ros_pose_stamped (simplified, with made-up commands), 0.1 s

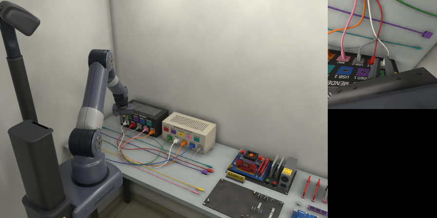R 552 210 884, 22 13 -97, -52 86 0, 16. Base. Camera -652 -841 1825, 74 47 -48, 54 -84 -1
pose: {position: {x: 0.5518, y: 0.2099, z: 0.8835}, orientation: {x: -0.267, y: 0.955, z: 0.033, w: 0.125}}
gripper: {position: 0.0158}
base: {forward: 0.0000, left: 0.0000, turn_left: 0.000}

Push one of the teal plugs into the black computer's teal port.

pose: {position: {x: 0.5469, y: 0.2338, z: 0.8826}, orientation: {x: -0.341, y: 0.931, z: 0.043, w: 0.121}}
base: {forward: 0.0002, left: 0.0000, turn_left: 0.000}
